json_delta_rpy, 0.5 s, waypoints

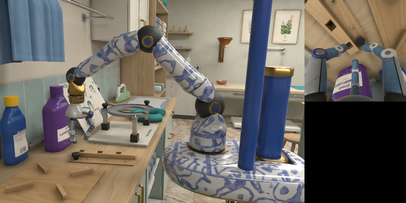R 580 51 94, 0 -1 -100, 88 48 0, 41, tips 0 -28 146, 25 14 147, -25 14 147. Base. Camera 121 964 452, 16 -97 -20, -98 -17 2

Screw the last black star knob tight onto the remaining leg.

{"arm": {"position": {"x": 5.5, "y": 15.9, "z": -12.0}, "rotation": {"roll": 0.3, "pitch": -0.1, "yaw": 9.3}, "thumb": {"thumb_x": 0.0, "thumb_y": -0.6, "thumb_z": 0.0}, "index": {"index_x": -0.2, "index_y": 0.0, "index_z": 0.0}, "middle": {"middle_x": -0.1, "middle_y": 0.0, "middle_z": -0.1}}, "base": {"forward": 0.1, "left": -0.1, "turn_left": 0.0}}
